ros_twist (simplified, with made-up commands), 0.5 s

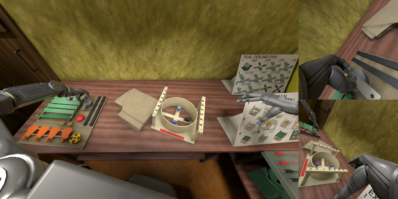R 450 -300 1083, 11 28 -95, 71 65 27, 81, tips 13 -10 103, 18 89 104, 3 90 105, -11 90 102, -24 88 86. L 485 570 871, 0 0 -100, -98 18 0, 30, tips 13 -18 104, 20 -61 105, 5 -60 105, -8 -34 56, -18 -33 50. Base. Head 14 49. Camera 128 20 1418, 64 16 -75, 24 -97 0

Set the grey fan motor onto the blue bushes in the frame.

right_twist: {linear: {x: 0.000, y: 0.000, z: 0.000}, angular: {x: 0.00, y: 0.00, z: 0.00}}
right_gripper: {position: 0.081}
right_thumb: {thumb_x: 0.000, thumb_y: 0.000, thumb_z: 0.000}
right_index: {index_x: 0.000, index_y: 0.000, index_z: 0.000}
right_middle: {middle_x: 0.000, middle_y: 0.000, middle_z: 0.000}
right_ring: {ring_x: 0.000, ring_y: 0.000, ring_z: 0.000}
right_little: {little_x: 0.000, little_y: 0.000, little_z: 0.000}
left_twist: {linear: {x: 0.000, y: 0.000, z: -0.007}, angular: {x: 0.00, y: 0.00, z: 0.00}}
left_gripper: {position: 0.015}
left_thumb: {thumb_x: 0.000, thumb_y: -0.015, thumb_z: 0.000}
left_index: {index_x: -0.001, index_y: 0.015, index_z: 0.000}
left_middle: {middle_x: 0.000, middle_y: 0.014, middle_z: 0.000}
left_ring: {ring_x: 0.000, ring_y: 0.000, ring_z: 0.000}
left_little: {little_x: 0.000, little_y: 0.000, little_z: 0.000}
cmd_vel: {linear: {x: 0.000, y: 0.000}, angular: {z: 0.000}}
head: {pan: 0.00, tilt: 0.00}
